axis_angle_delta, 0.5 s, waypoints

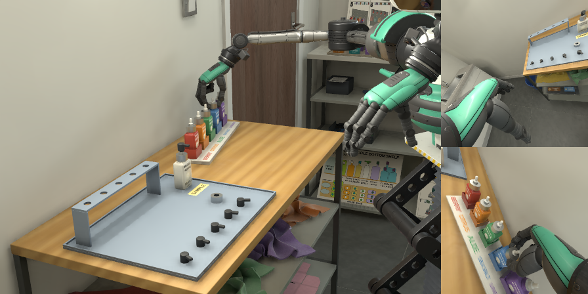R 539 -552 106, -1 -1 -100, 99 12 -1, 22, tips 14 27 124, 24 64 125, 6 65 125, -10 40 61, -21 40 55. L 370 363 275, 0 0 -100, -100 0 0, 96, tips 15 12 123, 21 -106 124, 4 -106 125, -13 -107 122, -28 -104 102. Base. Camera 797 1287 636, -14 -93 -34, -99 16 -3

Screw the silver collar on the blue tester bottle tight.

right position: 0.0 0.1 0.0; rotation: 0.00 -0.01 -1.00 52.4; gripper: 0.7; thumb: 0.3 1.5 -0.4; index: -0.1 -0.7 -0.2; middle: 0.0 -0.8 -0.3; ring: 0.0 0.1 -0.3; little: 0.0 0.1 -0.2
left position: 0.0 0.0 0.0
base: 0.0 0.0 0.0
